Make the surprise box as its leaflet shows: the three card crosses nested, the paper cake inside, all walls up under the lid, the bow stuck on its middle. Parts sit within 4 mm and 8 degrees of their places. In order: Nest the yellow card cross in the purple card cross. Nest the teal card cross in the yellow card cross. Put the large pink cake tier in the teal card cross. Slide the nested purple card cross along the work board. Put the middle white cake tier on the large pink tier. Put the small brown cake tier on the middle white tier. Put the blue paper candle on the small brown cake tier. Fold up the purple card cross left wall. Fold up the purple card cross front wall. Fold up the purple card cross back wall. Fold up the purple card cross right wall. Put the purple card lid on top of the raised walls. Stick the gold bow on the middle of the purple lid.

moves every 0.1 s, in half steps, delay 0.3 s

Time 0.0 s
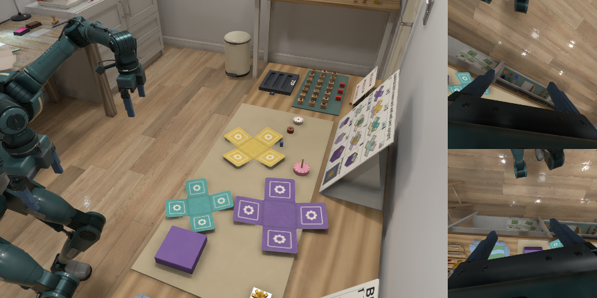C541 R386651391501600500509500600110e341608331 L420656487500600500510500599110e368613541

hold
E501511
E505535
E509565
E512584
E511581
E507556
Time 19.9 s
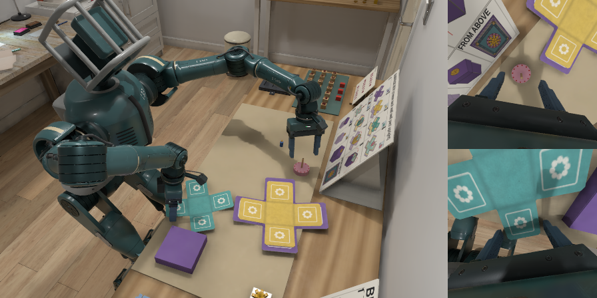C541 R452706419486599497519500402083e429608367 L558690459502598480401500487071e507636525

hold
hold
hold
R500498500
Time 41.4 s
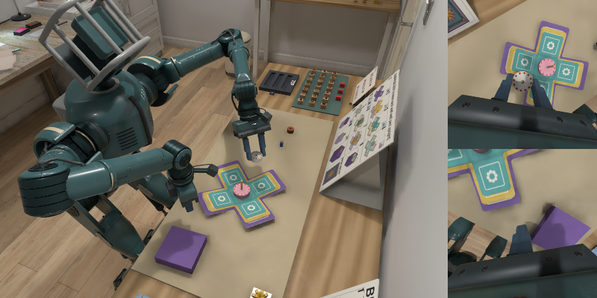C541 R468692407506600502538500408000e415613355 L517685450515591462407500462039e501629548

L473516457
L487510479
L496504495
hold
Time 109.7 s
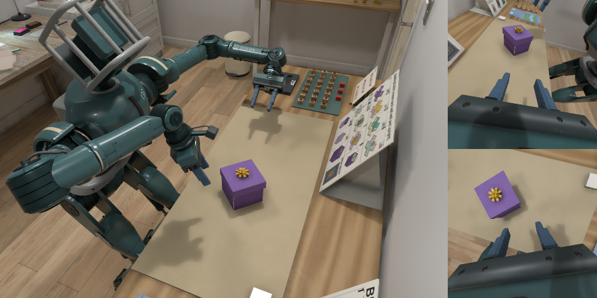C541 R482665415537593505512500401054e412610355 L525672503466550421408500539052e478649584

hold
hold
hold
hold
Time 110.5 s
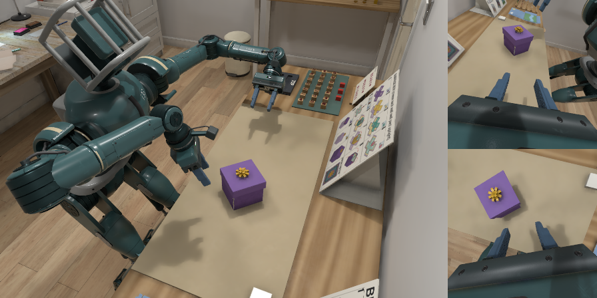C541 R482665415537593504511500401054e412610355 L525672503466551421408500539052e478649584

hold
hold
hold
hold
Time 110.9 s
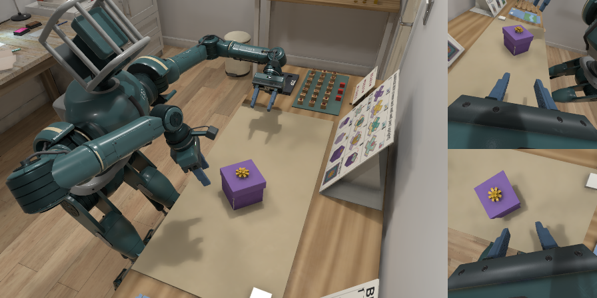C541 R482665415537593504511500401054e412610355 L525672503466551421408500539052e478649584

done
